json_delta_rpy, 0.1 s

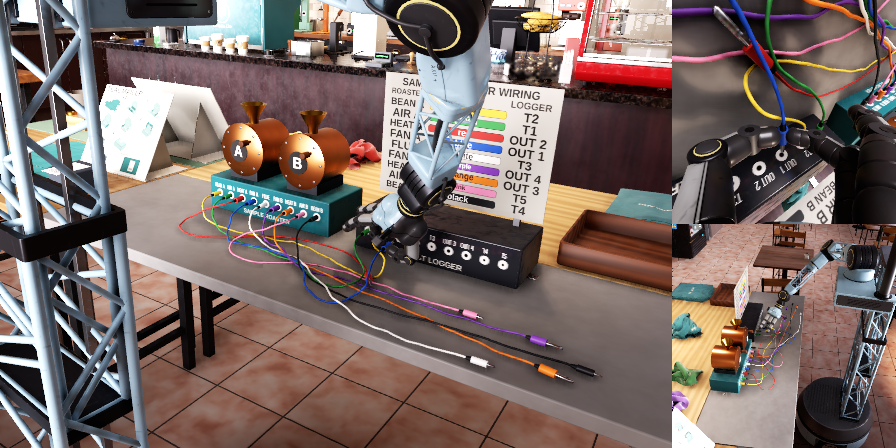R 620 -142 52, 35 54 -77, -8 83 55, 6, tips 0 -17 159, 30 92 177, 0 12 161, -30 103 173. Base. Camera -430 -820 586, 73 58 -36, 62 -78 3

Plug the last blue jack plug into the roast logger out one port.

{"arm": {"grip": 0.00}}
